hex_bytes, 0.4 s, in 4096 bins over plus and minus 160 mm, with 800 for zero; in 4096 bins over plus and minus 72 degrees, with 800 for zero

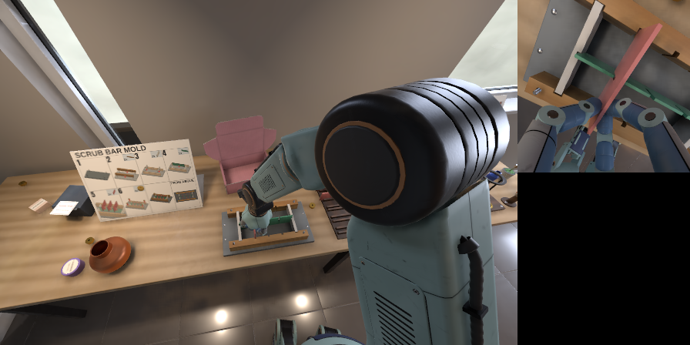R -13 651 292, -7 100 6, 99 6 14, 2, tips 0 -11 147, 6 5 147, -6 5 146. Base. Head 8 50. Camera 746, 0 77 64, 100 0 0

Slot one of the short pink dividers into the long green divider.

805809879800800800FFF800800800800800800800800800800800800800800
